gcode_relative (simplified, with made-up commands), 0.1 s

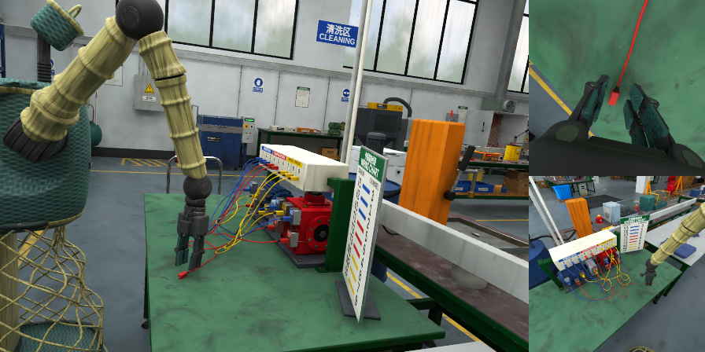R 531 -440 46, -7 -8 -99, 74 -67 0, 36. Base. Camera 390 -1522 533, 31 93 -18, 95 -29 10

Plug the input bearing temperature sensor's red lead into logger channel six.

G91 G1 X-0.1 Y0.0 Z-6.4 A0.0 B0.0 C-0.6 S36.2
